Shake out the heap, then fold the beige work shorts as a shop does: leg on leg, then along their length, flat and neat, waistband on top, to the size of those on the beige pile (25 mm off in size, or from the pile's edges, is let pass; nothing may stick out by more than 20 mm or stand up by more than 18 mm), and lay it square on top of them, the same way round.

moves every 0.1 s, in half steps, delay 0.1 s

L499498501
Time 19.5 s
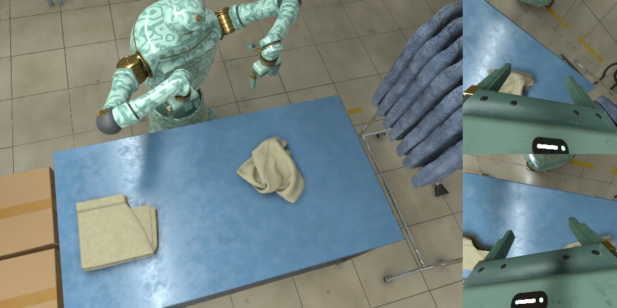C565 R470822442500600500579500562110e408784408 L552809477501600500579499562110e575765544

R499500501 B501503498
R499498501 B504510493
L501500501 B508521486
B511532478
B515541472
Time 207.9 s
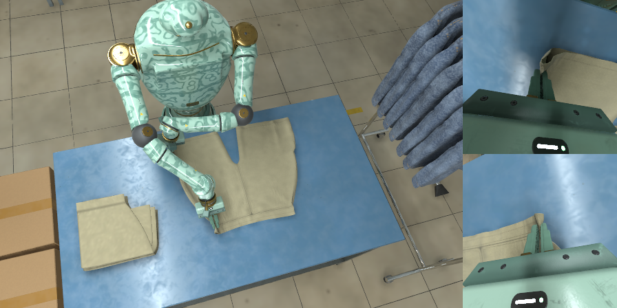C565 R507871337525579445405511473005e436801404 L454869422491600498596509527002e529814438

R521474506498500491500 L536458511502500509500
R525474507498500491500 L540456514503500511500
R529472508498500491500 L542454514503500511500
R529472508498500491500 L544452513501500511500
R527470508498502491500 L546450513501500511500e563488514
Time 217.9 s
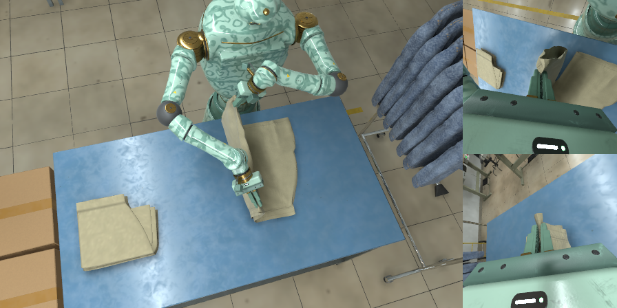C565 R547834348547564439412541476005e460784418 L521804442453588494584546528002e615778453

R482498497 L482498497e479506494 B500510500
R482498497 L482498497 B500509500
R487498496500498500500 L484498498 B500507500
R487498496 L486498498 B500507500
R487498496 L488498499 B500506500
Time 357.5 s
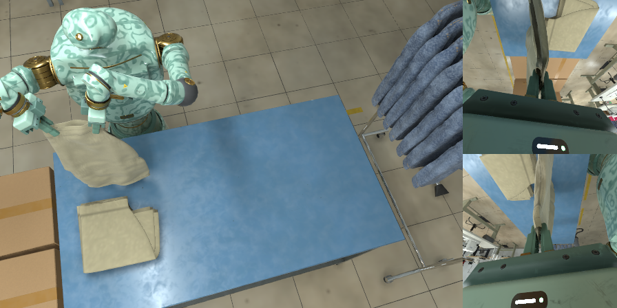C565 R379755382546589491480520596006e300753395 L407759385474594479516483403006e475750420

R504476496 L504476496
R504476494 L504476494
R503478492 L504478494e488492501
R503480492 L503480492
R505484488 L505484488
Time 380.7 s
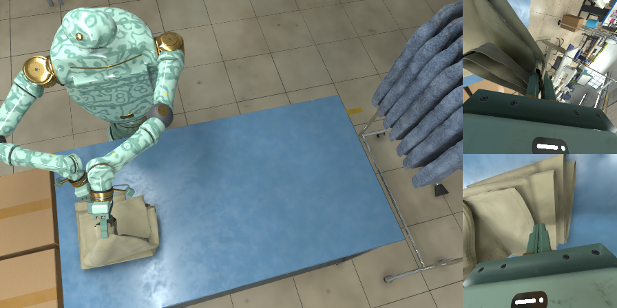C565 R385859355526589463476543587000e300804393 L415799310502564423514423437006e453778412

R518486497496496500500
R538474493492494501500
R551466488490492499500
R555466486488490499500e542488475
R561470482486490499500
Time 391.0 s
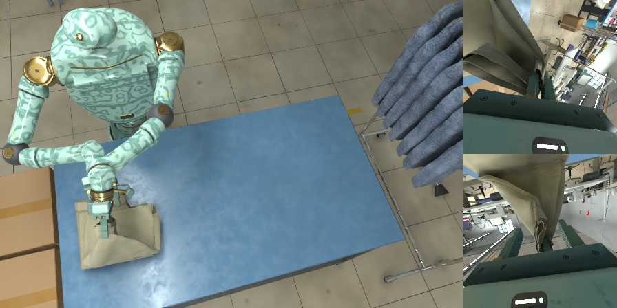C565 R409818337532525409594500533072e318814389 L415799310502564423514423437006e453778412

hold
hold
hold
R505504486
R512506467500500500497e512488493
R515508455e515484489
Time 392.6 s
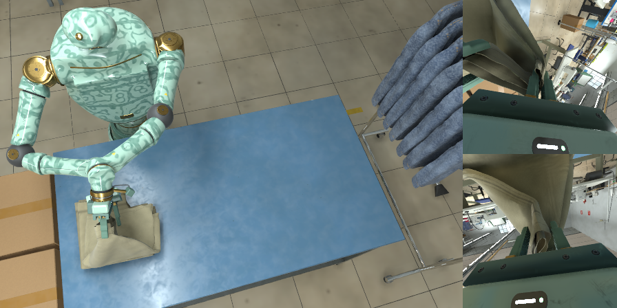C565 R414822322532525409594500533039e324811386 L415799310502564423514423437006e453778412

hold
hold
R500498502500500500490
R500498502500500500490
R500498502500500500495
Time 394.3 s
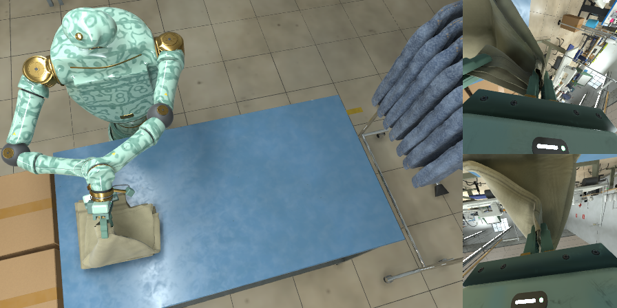C565 R411821322535525410592508538006e321809386 L415799310502563423514423437006e453778412

R480492499496486522500
R478490500496486522500
R478490500496484522500
R478488498496484524500e468458500
R476486496494484527500e468456500
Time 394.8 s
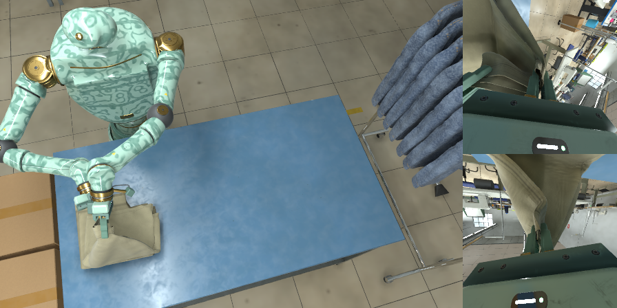C565 R406819322542529414582528549006e313802386 L415799310502563423514423437006e453778412

R473484494494482527500e468456504
R473484494496482526500
R473480492496482526500
R473480488494480528500
R473478484494480530500
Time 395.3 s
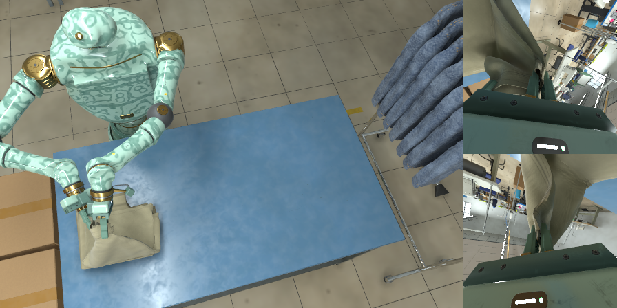C565 R399815320548536420564549559006e305790387 L415799310502563423514423437006e453778412

R473478484494480530500
R475476486494480528500
R477476484494480528500
R479478481494482528500
R483478481494482528500
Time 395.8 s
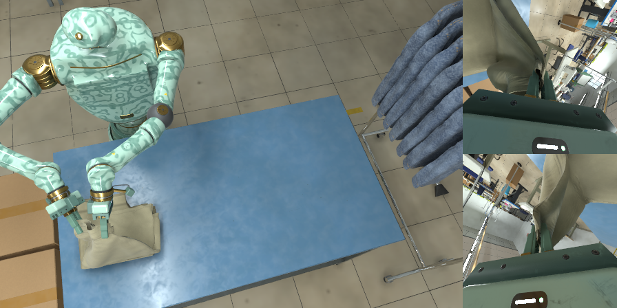C565 R393809315551544426537566565006e300779389 L415799310502563423514423437006e453778412

R485478481494482527500
R485478481494482527500e506456502
R487480481494482527500e512458499
R491482481496484524500e514462499
R493482482496484522500
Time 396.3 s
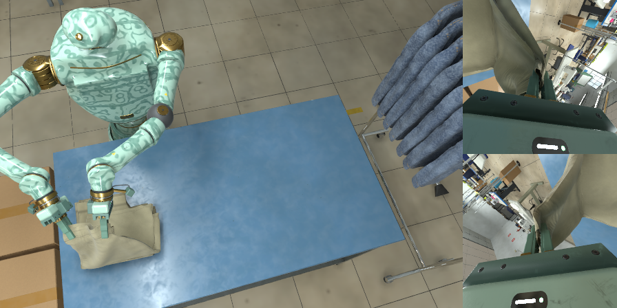C565 R389804309551552432510575565006e301768389 L415799310502563423514423437006e453778412

R493484482496484522500
R495486484495486520500
R497488486495488518500
R497488486495490516500
R499488488497490514500
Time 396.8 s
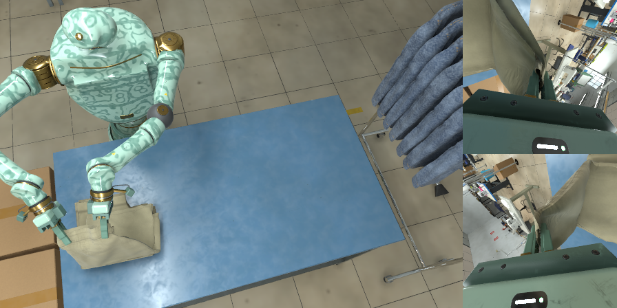C565 R388800304549559436488578562006e306762388 L415799310502563423514423437006e453778412

R500492494499494508500
R498496500498498504500
hold
hold
hold
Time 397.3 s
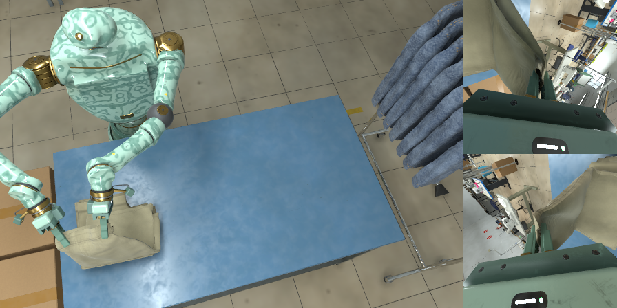C565 R387799303548561437482578560006e307762388 L415799310502563423514423437006e453778412

hold
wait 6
R498500506 L499500508
R495502514 L497502514
R489504521 L495504518
R488506523 L492506523
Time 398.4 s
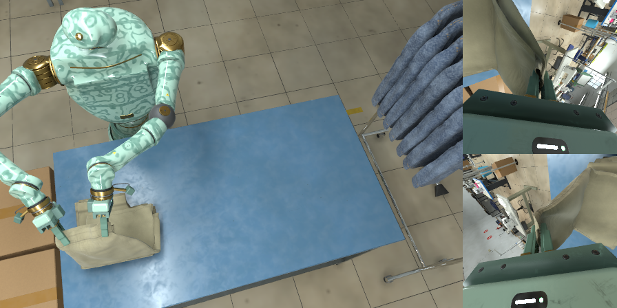C565 R387800305548561437482578560006e306762388 L415799311502563423514423437006e455778412

R488508525 L490510527
R486510529 L490512531
R484512533 L490514533
R484514535 L490516535
R485516537 L489518537
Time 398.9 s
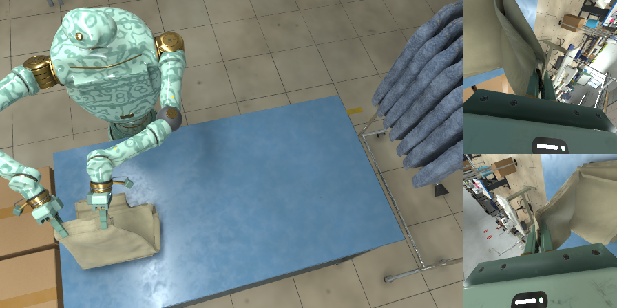C565 R383803312548561437482578560006e300763391 L412803319502563423514423438006e460782412

R487520539500500500500 L489522537
R487524541 L489524539500502500500
R485528541498502500500e473512516 L489526539
R485532543e473512518 L489532541498500498500
R487532543 L489534541
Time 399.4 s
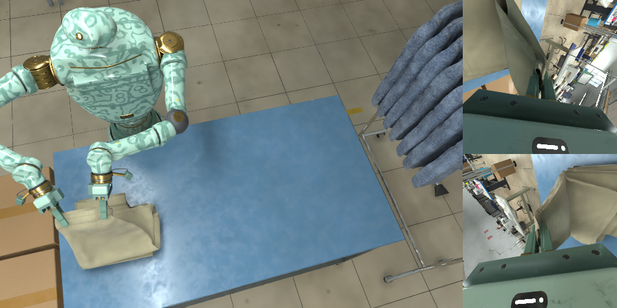C565 R379810322547560436482578560006e293766396 L409809329501563422513423438006e466788412

R487536543500500500500 L487536541
R487540541 L489538541
R487540541498500500500 L489540539498500500500
R489540539496500500500 L489542537e510522505
R489544537 L490544535498500498500e508522505
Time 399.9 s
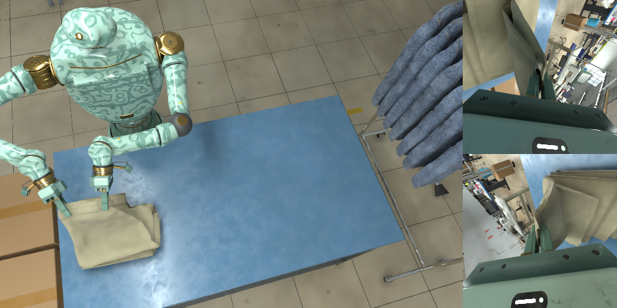C565 R376820333547559435483579559006e286772400 L406820339501562421513422439006e469796414

R490546535498500500500 L490546535498500498500
R490546533498500498500 L490548531498500498500
R490546533496500498500 L492548529496500498500
R492548531 L494548527
R494548527496502500500 L494548525498500500500
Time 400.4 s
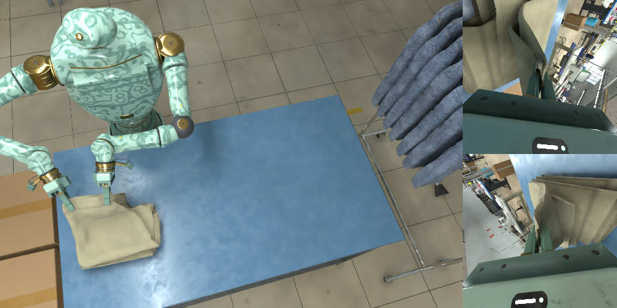C565 R373833341548557433484581557006e282780404 L403833347501560420512420441006e470803416

R494546523496502500500 L494548523496500498500
R493544521496500498500 L493548521494502498500
R493544519496500498500 L495544518
R495544516494500500500 L497542514496500498500
R497540512 L499542512496500498500
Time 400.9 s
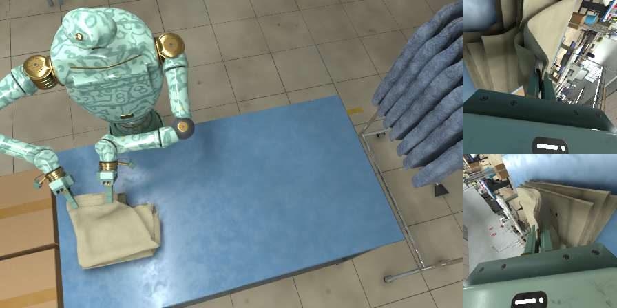C565 R371846346548554431485583554006e281787405 L402845353501557418511418444006e470811419

R497538510496500500500e506516496 L499540508496500498500e497514508
R499534508 L498534506
R499532508498500500500 L498532506498498500500
R498530506498500500500 L500530506498500500500
R498526504 L500526504
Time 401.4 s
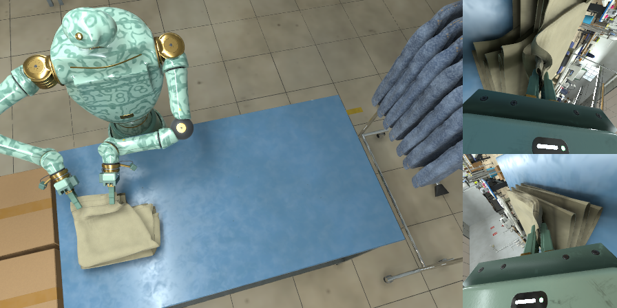C565 R371855349547552429485584552006e283792405 L401855354502555416511417446006e469816421

R500518502 L500520502
R498514502 L500516502
R498508502 L500508502
hold
R500500500498500500500
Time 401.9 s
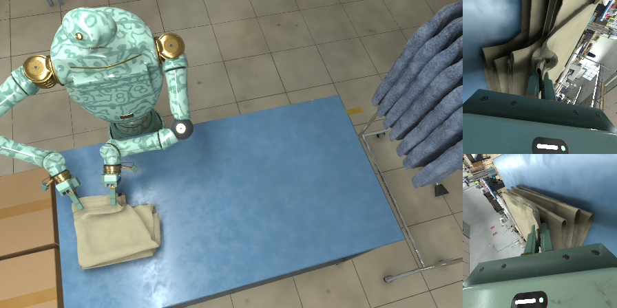C565 R371860349547552429485584551006e284795404 L401859355501554416510416446006e469818422

hold
hold
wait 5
R498498500500498500500 L500500504498498500500
R498500502498498498500 L498502506496496500500
R498500504496496498500 L499502508496496498500
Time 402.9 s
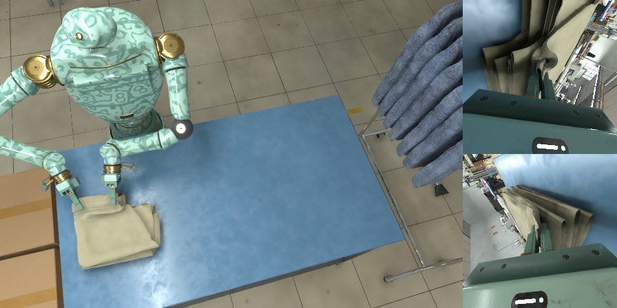C565 R371860349548551429485585551006e283795404 L401859355501554416510416447006e469818422

R496502504496496500500 L499502510496496498500
R496502504496496500500 L497502512496494498500
R496502504496496498500 L497504512496494498500
R498500504496496498500 L499502510
R498498502496496500500 L501502508498498500500
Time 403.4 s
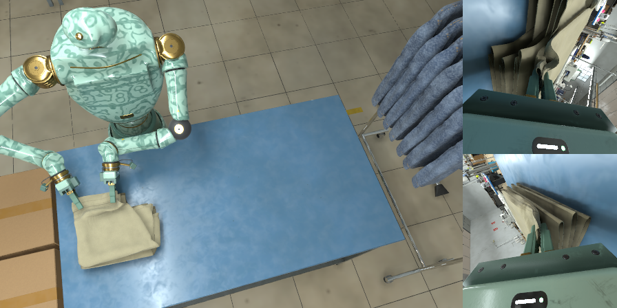C565 R370860350551548429484587548006e282796406 L400860358505550414512414451006e466822424

hold
L500502502
hold
hold
R500500502
R500498500500500500510 L502498500500498500507
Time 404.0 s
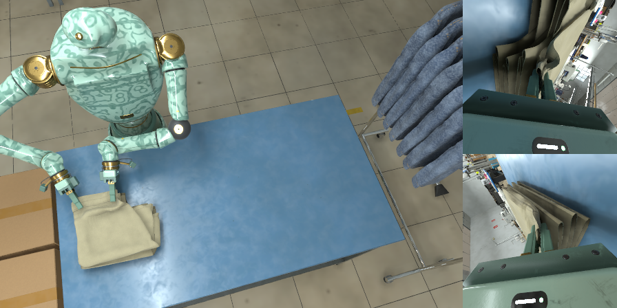C565 R370860350552547429483587546006e282796407 L400860359506549413512413452006e466823425

R500494498500500500508 L502494498
R500494498500500500509 L502492496500500500511
R502490496 L502488494e501488492
R502490500500500500507 L500490500
R497494508 L497494510
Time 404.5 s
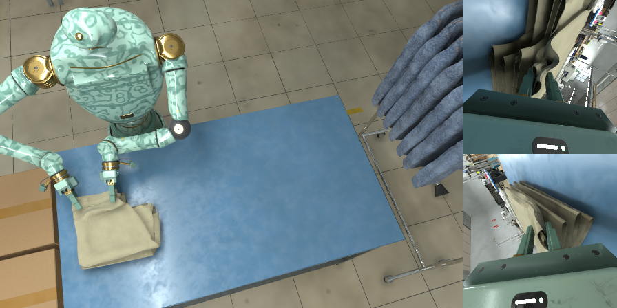C565 R370859349552547429483587546024e282795407 L400859358506549413512413452024e466822424

R489496521 L494496523
R484496533 L490498535
R481496539 L489498541500500498503
R479498542 L487498543
R481494539 L487494543e493518513
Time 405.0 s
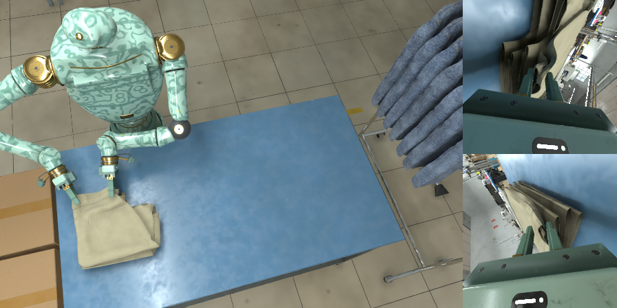C565 R367858355552547429483587546026e278794411 L399858364506549413512413452024e466824426

R482488535 L489488539e493514511
R486480529 L492482531e495512508
R489474521 L493474521e494508504
R495476512 L497474512
R498486506 L498486506
